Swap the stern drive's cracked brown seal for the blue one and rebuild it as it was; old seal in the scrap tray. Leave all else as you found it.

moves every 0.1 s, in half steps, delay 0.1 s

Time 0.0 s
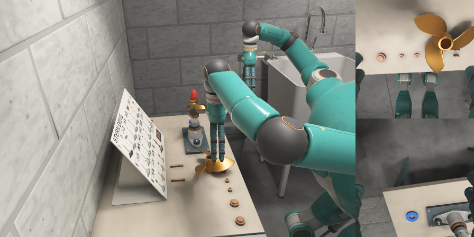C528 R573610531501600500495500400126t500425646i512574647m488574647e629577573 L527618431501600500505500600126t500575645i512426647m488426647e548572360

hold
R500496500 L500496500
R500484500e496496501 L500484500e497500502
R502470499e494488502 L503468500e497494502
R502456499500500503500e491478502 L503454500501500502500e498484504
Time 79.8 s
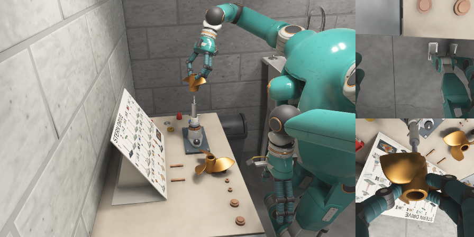C528 R515587504464587465571500429027t500477645i512521646m488520647e569544591 L560633387501600500495500600126t500575645i512426647m488426647e602556328

R541496594
R544506602
R544508602
R540516597
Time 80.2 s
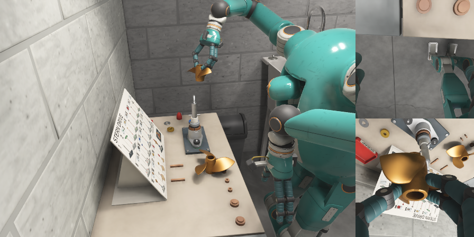C528 R523585522464586464571500429027t500477645i512521646m488520647e592540600 L560633387501600500495500600126t500575645i512426647m488426647e602556328

R538526594
R535542586e592488496
R530556573e568496494
R522568553
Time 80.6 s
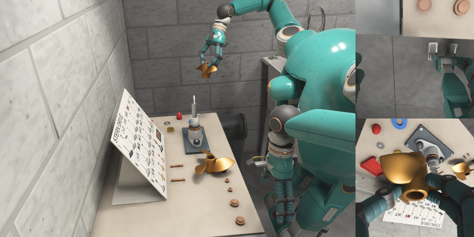C528 R531591542465586464571500429027t500477645i512521646m488520647e617536601 L560633387501600500495500600126t500575645i512426647m488426647e602556328

R517580540
R511580524
R506584515
R503582508
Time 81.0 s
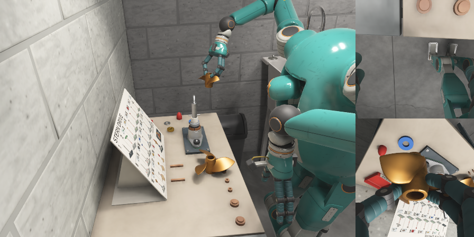C528 R535607551465586464571499429027t500477645i512521646m488520647e622535600 L560633387501600500495500600126t500575645i512426647m488426647e602556328

R501580502
R500580500
R500580500
R500580500
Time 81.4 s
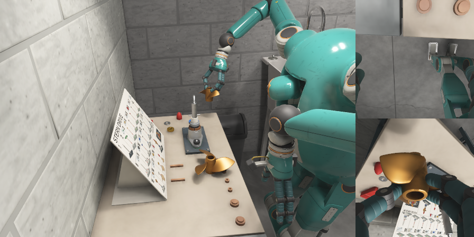C528 R535625552465586464571499429027t500477645i512521646m488520647e615537601 L560633387501600500495500600126t500575645i512426647m488426647e602556328

R502576499
R500560500
R500546500
R502532499
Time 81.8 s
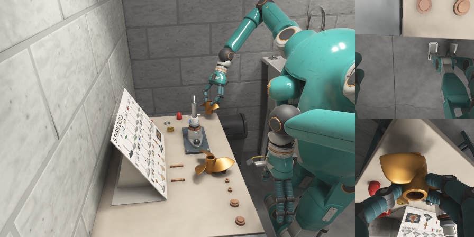C528 R535641552465586464571499429027t500477645i512521646m488520647e606543603 L560633387501600500495500600126t500575645i512426647m488426647e602556328

R502522499
R500510500
hold
hold
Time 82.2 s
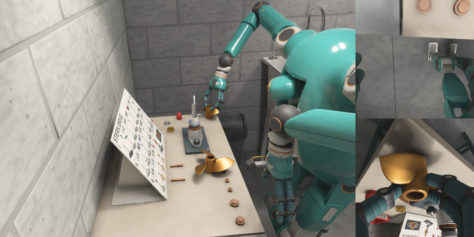C528 R536647552465586464571500429027t500477645i512521646m488520647e602545603 L560633387501600500495500600126t500575645i512426647m488426647e602556328

hold
R500500500t500516494i500487496m500486495
Rt500499500i500499500m500499500
Rt500499500i500501500m500501500
Rt500498500i500503500m500503500
Rt500498500i500503500m500504500
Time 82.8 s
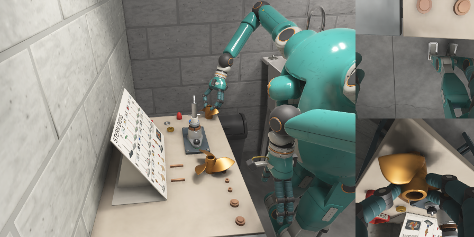C528 R535647552465586464571500429030t500474645i512522646m488521647e602546603 L560633387501600500495500600126t500575645i512426647m488426647e602556328

hold
Ri500502500
hold
Rt500502500m500501500
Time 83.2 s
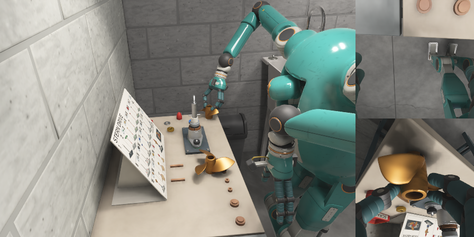C528 R535647552465586464571500429035t500472645i512524646m488524647e602545603 L560633387501600500495500600126t500575645i512426647m488426647e602556328

Ri500501500
R505492504
R509478508
R514464515
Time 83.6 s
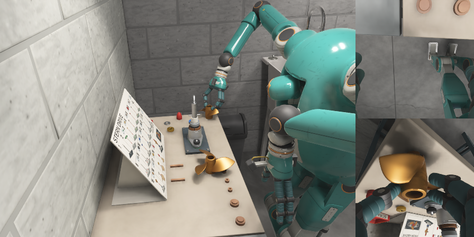C528 R536645553465586464571499429035t500473645i512525646m488525647e603545603 L560633387501600500495500600126t500575645i512426647m488426647e602556328

R519456518t500499500i500501500m500502500
R520454520
R518460517
R511472512t500499500i500501500
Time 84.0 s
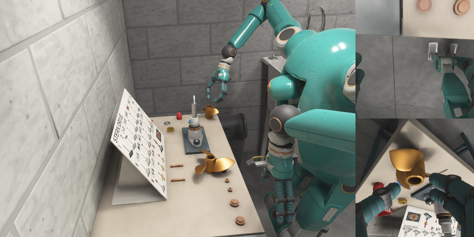C528 R540636556464586464571500429036t500473645i512526646m488526647e612539602 L560633387501600500495500600126t500575645i512426647m488426647e602556328

hold
hold
hold
R500500500
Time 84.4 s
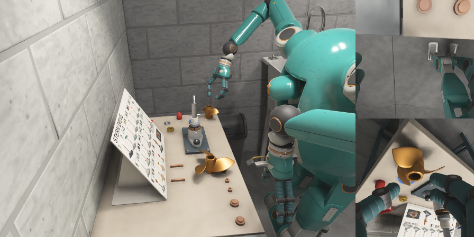C528 R541634557465586464571499429038t500472645i512527646m488527647e616537601 L560633387501600500495500600126t500575645i512426647m488426647e602556328

Rt500499500
Rt500493502i500507502m500507501
Rt500482504i500522504m500522503
Rt500464502i500535502m500533502
Rt500459498i500535499m500539498
Rt500471496i500526496
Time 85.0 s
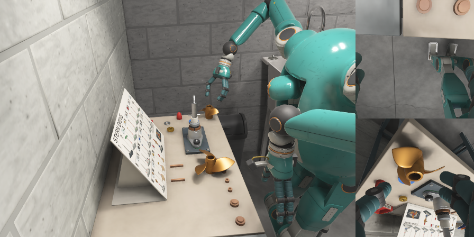C528 R541634557465586464571499429063t500460649i512540650m488540650e616537601 L560633387501600500495500600126t500575645i512426647m488426647e602556328

Ri500515497m500516497
hold
hold
R497494480503502498500t500504500i500496500m500496500
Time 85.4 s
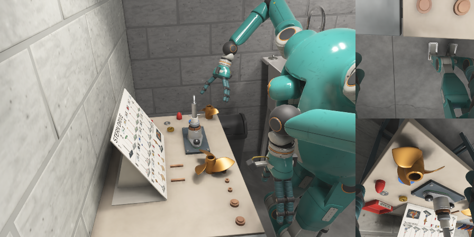C528 R541634557465586464571499429126t500426646i512573647m488574647e616537601 L560633387501600500495500600126t500575645i512426647m488426647e602556328

R492488459506506495500t500512500i500488500m500488500
R488484441508508491500t500512500
R485482434510510490500t500510499i500490499m500490499
R484482429510512490500t500507499i500490499m500490499
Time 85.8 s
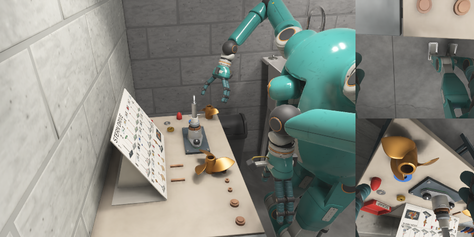C528 R540632552466588468569500427115t500433646i512565647m488566647e611538601 L560633387501600500495500600126t500575645i512426647m488426647e602556328

R484484429510512490500t500505500i500489500m500489500
R483488428510512490500t500505500i500488500m500488500
R483490428510512490500t500506500i500488497m500487498e399542488
R483492428510512490500t500508500i500488493m500488494e392534476
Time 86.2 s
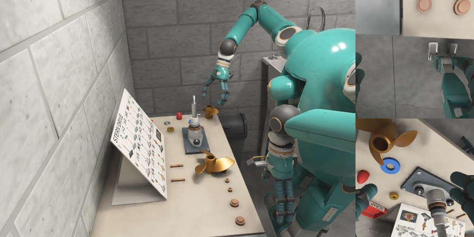C528 R536629535471593479562502422091t500443646i512551647m488552647e596546602 L560633387501600500495500600126t500575645i512426647m488426647e602556328

R483494428509512488500t500508500i500487486m500487488e389536466
R485500426510512487500t500509498i500488487m500488486e385536454
R484502429510510487500t500509495i500489491m500489490
R483498428510510490500t500509491i500496496m500497495
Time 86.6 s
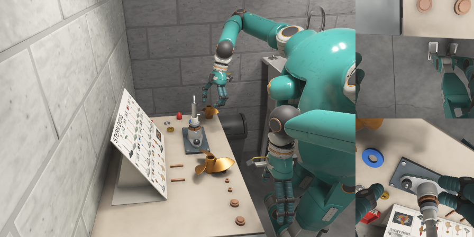C528 R533628522477596487556503417067t500451645i512535637m488536638e572554595 L560634387501600500495500600126t500575645i512426647m488426647e602556328

R484504429509510488500t500510488i500497499m500497499
R486504438507510490500t500511489i500497500m500497500
R488504451505508494500t500509493
R494504472503504498500t500505500i500498500m500498500
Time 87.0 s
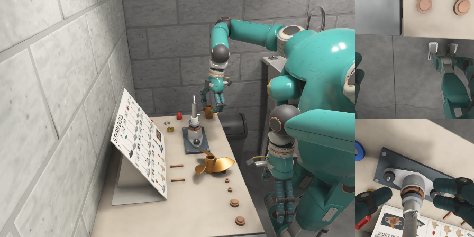C528 R530628506485599497549505413045t500466633i512528631m488528631e553559580 L560633387501600500495500600126t500575645i512426647m488426647e602556328

Rt500504502i500493498m500493498
R500500500t500499499i500500499m500499500
Rt500502498i500501500
Rt500501498i500503501
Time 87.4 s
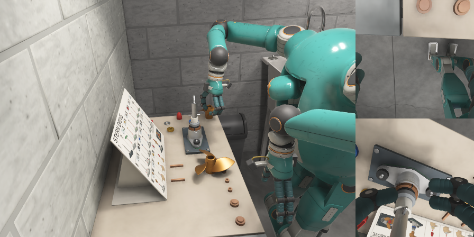C528 R529628502486599499548506412034t500472632i512523630m488523630e549560576 L560633387501600500495500600126t500575645i512426647m488426647e602556328

hold
Rm500501500
hold
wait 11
R490506500t500505500i500495500m500495500
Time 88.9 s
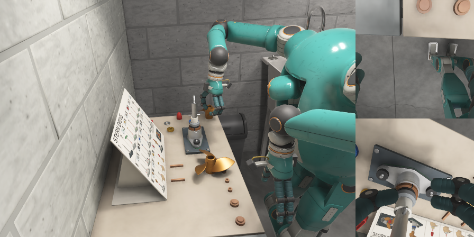C528 R529628502486599499548506412036t500473630i512526630m488526631e549560576 L560633387501600500495500600126t500575645i512426647m488426647e602556328

R479512498502500499500
R474514499t500505500i500495500m500495500
R474510499i500495500m500495500
R479506498500502500500t500502500i500495500m500495500
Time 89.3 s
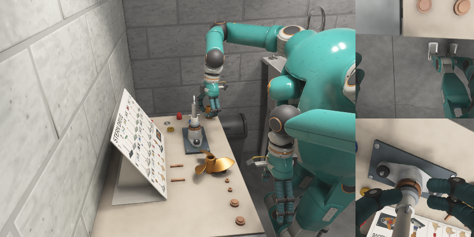C528 R525631502487599499548506412026t500478630i512521630m488521631e548561575 L560633387501600500495500600126t500575645i512426647m488426647e602556328

R480502497t500502500m500496500
R482500499t500503500m500497500
R482498499t500504500
R487498500t500503498i500497499m500497499
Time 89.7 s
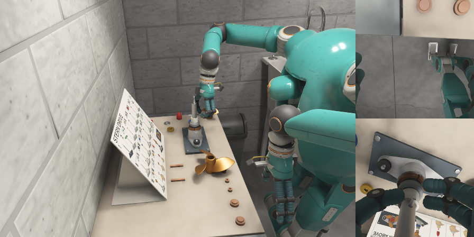C528 R521631502487599499547506412020t500480630i512517630m488517631e547562573 L560633387501600500495500600126t500575645i512426647m488426647e602556328

Rt500502500i500499500m500499500
Rt500502499i500497499m500497499
Rt500500501i500501501m500501501
Rt500503500i500497500m500496500
Rt500504501i500496501m500496501
Rt500505500i500495500m500495500
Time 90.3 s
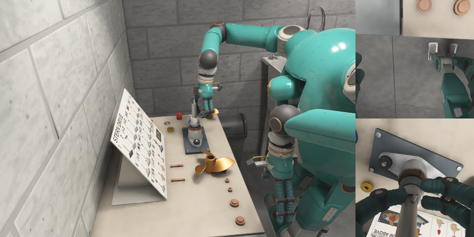C528 R520631501486599499547506412014t500484629i512515630m488514631e547562573 L560633387501600500495500600126t500575645i512426647m488426647e602556328

Rt500504500i500495500m500495500
Rt500504500i500495500m500495500
Rt500504500i500495500m500495500
Rt500504500i500495500m500496500
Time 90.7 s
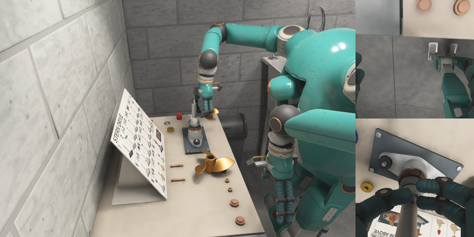C528 R520631501486599499547506412002t500489630i512509631m488508631e547562573 L560633387501600500495500600126t500575645i512426647m488426647e602556328

Rt500504500
Rt500500499i500500499m500499499
Rt500501498i500499499m500497498
hold
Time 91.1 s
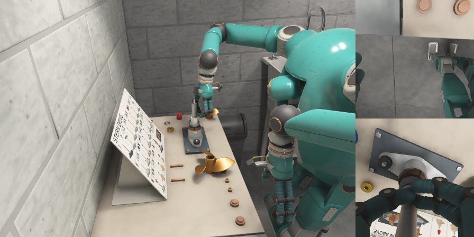C528 R520631501486599499547506412000t500492630i512504630m488506632e547562573 L560633387501600500495500600126t500575645i512426647m488426647e602556328

Rt500503498i500498499m500496498
hold
hold
R508502501
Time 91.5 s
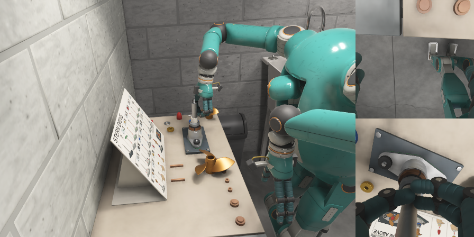C528 R520631501486599499547506412000t500492629i512504629m488506631e547562573 L560633387501600500495500600126t500575645i512426647m488426647e602556328

R514502502
R517500502
R517500502
R516500501
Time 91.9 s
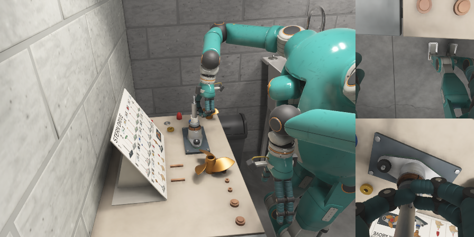C528 R522631502486599499547506412000t500492629i512503629m488505631e547562574 L560633387501600500495500600126t500575645i512426647m488426647e602556328

R516500501
R510500500
hold
hold
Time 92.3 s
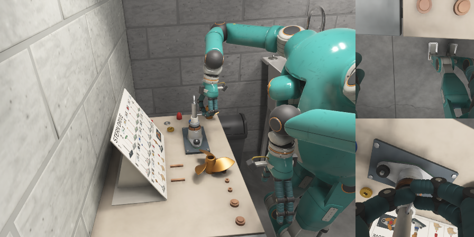C528 R525631502486599499547506412000t500492629i512503629m488505631e548562574 L560633387501600500495500600126t500575645i512426647m488426647e602556328

hold
Rt500501499m500498499
Rt500499500m500499500
Rt500498500i500502500m500502500
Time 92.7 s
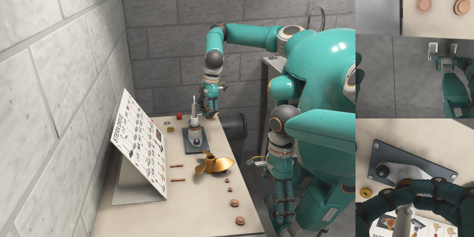C528 R525631502486599499547506412000t500492629i512503629m488505631e548562574 L560633387501600500495500600126t500575645i512426647m488426647e602556328

Rt500497500i500503500m500503500
Rt500496500i500505500m500505500
Rt500493500i500510501m500509500
Rt500495500i500509501
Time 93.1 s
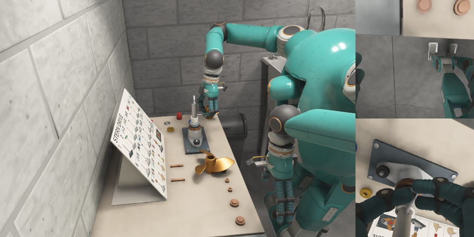C528 R525631502486599499547506412001t500489629i512506629m488508631e548562574 L560633387501600500495500600126t500575645i512426647m488426647e602556328

Ri500507501
hold
hold
hold
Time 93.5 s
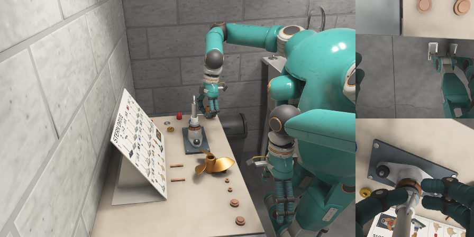C528 R525631502486599499547506412014t500484629i512515630m488515631e548562574 L560633387501600500495500600126t500575645i512426647m488426647e602556328

R497500500
R497500500499506498500
R494500499498518494500
R489500498497534490500
R483500498496546485500e488498484
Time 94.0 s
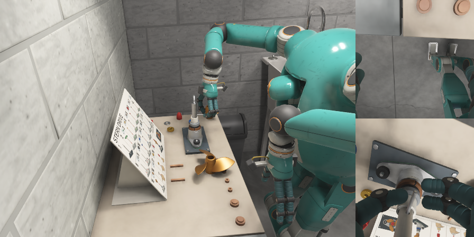C528 R524631502488599500542505409015t500484629i512515630m488515631e548562574 L560633387501600500495500600126t500575645i512426647m488426647e602556328

R482500496498546484500
R485500496498540487500
R490500497498526491500
R496500501499512496500
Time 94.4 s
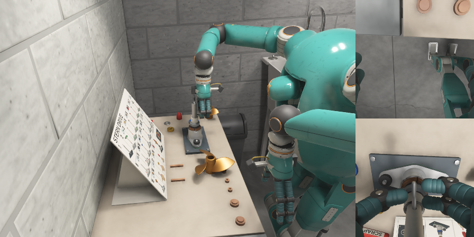C528 R521631501499600500512500401015t500484629i512515630m488515631e545562571 L560633387501600500495500600126t500575645i512426647m488426647e602556328

hold
hold
hold
Rt500506500i500495500m500495500
hold
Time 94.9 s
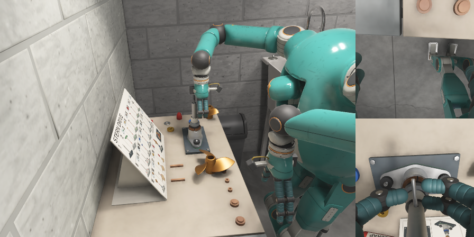C528 R521631501501600500507500400014t500484629i512515630m488515631e545563571 L560633387501600500495500600126t500575645i512426647m488426647e602556328

Ri500495500m500495500
Rt500504500i500495500m500495500
Rt500503500i500495500m500495500
Rt500503500i500495500m500495500
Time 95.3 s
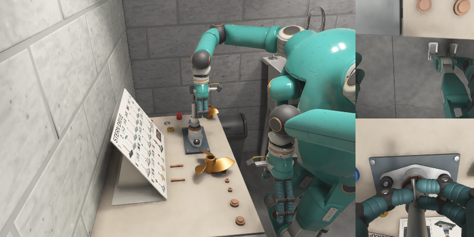C528 R521631501501600500507500400002t500490630i512509631m488509631e545563571 L560633387501600500495500600126t500575645i512426647m488426647e602556328

Rt500499500i500500499m500499499
R500502500t500501498i500499499m500498498
R500502500t500502497i500499498
Rt500503498i500498499m500497498
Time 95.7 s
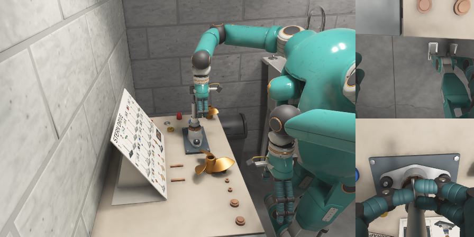C528 R521631501501600500507500400000t500491629i512507630m488508631e545563571 L560633387501600500495500600126t500575645i512426647m488426647e602556328

hold
hold
hold
hold
R510500500
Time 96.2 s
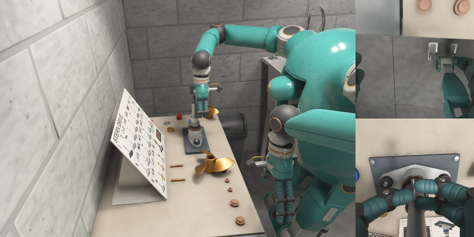C528 R521631501501600500507500400000t500491629i512507630m488508630e545563571 L560633387501600500495500600126t500575645i512426647m488426647e602556328

R518502501
R523502500
R524502502
R532502503
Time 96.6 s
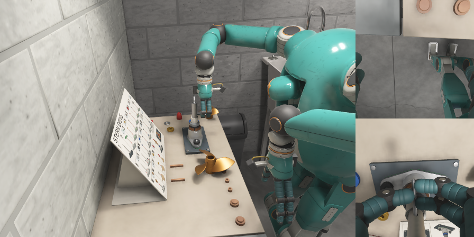C528 R525631501500600500507500400000t500491629i512507630m488507630e546563572 L560633387501600500495500600126t500575645i512426647m488426647e602556328

R543504508
R551520524
R551540542
R539566546500500500500i500497498m500499500
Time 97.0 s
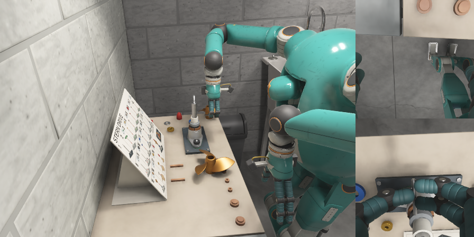C528 R534634505500600500507500400000t500491629i512507630m488507630e549563576 L560633387501600500495500600126t500575645i512426647m488426647e602556328

R524586539
R510592523
R502590509e502544496
R500570500
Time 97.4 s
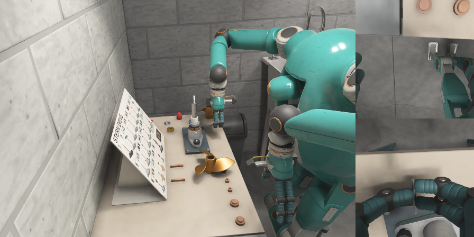C528 R538652512500600500507500400000t500491629i512507630m488507630e554571582 L560633387501600500495500600126t500575645i512426647m488426647e602556328

R499548498500500503500
R500526500
hold
R500500500
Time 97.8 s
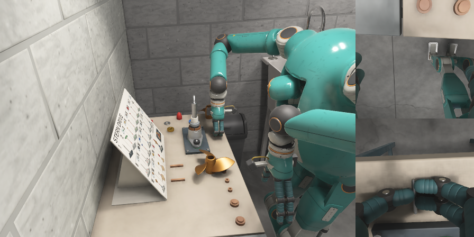C528 R538661512499600500507500400000t500491629i512507630m488507630e554577580 L560633387501600500495500600126t500575645i512426647m488426647e602556328

hold
hold
R500504500
R500508500
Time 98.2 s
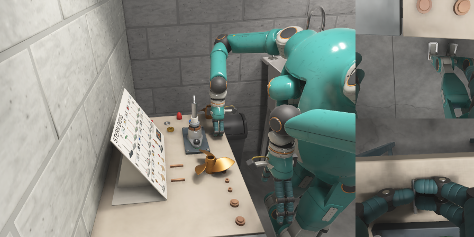C528 R538661511499600500507500400000t500491629i512507630m488507631e554577580 L560633387501600500495500600126t500575645i512426647m488426647e602556328

R500500500
hold
hold
hold
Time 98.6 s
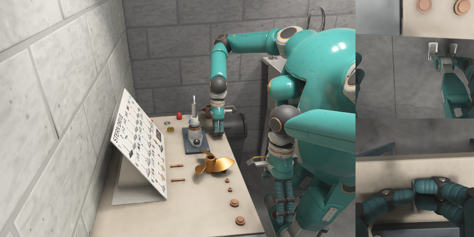C528 R538661511499600500507500400000t500491629i512507630m488507630e554577580 L560633387501600500495500600126t500575645i512426647m488426647e602556328

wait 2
Rt500502499
Rt500501500i500499500m500499500
R500498500t500499500i500501500m500501500
Rt500498500i500502500m500502500
Rt500496500i500504500m500504500
Rt500490500i500510500m500511500
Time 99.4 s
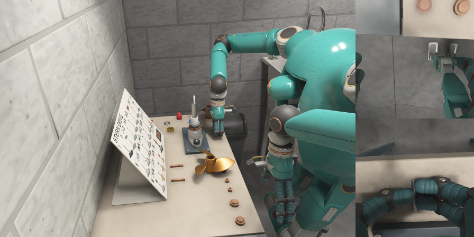C528 R538661511499600500507500400000t500490629i512507630m488508631e554577580 L560633387501600500495500600126t500575645i512426647m488426647e602556328

Ri500510500
hold
Ri500504501
hold
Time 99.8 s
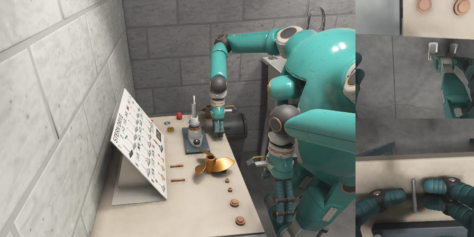C528 R538661511499600500507500400020t500481629i512517630m488518631e554577580 L560633387501600500495500600126t500575645i512426647m488426647e602556328

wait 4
R500498500
R500488500
R500476500
R500462500
